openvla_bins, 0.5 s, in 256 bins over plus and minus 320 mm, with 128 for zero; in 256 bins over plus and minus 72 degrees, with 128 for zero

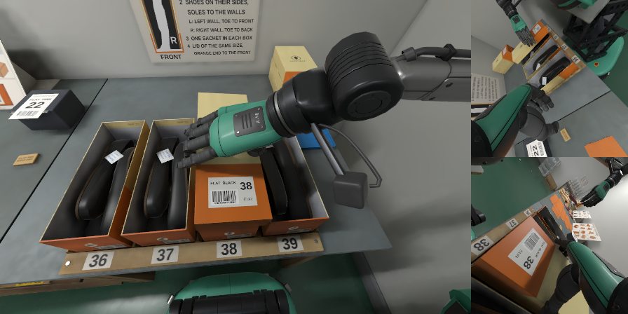R -12 6 328, -14 32 94, -99 4 -16, 96, tips -2 -16 118, 24 133 109, 3 111 120, -15 110 117, -29 118 91. L -489 -42 204, -30 49 82, -94 -5 -32, 30, tips 15 -24 124, 21 -69 125, 4 -69 125, -12 -70 121, -28 -72 109. Base. Head -5 41. Camera 408, 2 -60 -80

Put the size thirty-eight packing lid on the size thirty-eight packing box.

126 132 135 128 129 127 255 128 128 128 128 128 128 128 128 128 128 128 128 128 128 128 128 128 128 128 128 128 81 128 128 128 128 128 128 128 128 128 128 128 128 128 128 128 128 128 128 128 128
